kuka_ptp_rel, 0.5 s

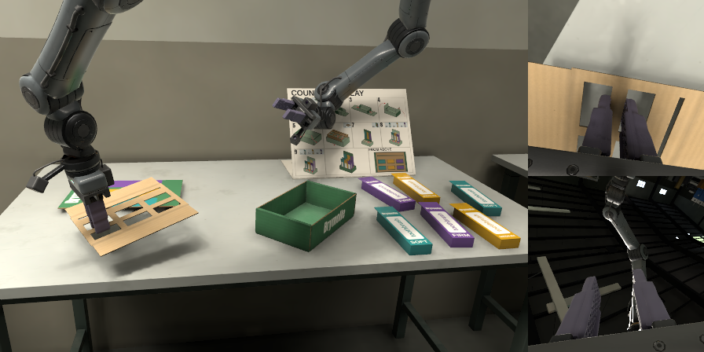R joints 13 36 -55 69 -52 67 -39, 302 -81 249, 0 96 27, -87 14 -48, 38. L joints 20 58 -56 70 -51 -8 -17, 347 458 78, 1 -17 -99, 98 -20 4, 15. Torso joints 679. Base. Camera -410 855 481, 60 -72 -34, -76 -65 3

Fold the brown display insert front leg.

R: PTP_REL {A1 -0.06, A2 0.07, A3 0.03, A4 0.07, A5 -0.01, A6 -0.01, A7 0.00}
L: PTP_REL {A1 -3.25, A2 0.98, A3 4.09, A4 10.43, A5 -1.77, A6 14.38, A7 0.46}
L: GRIP(10.4)
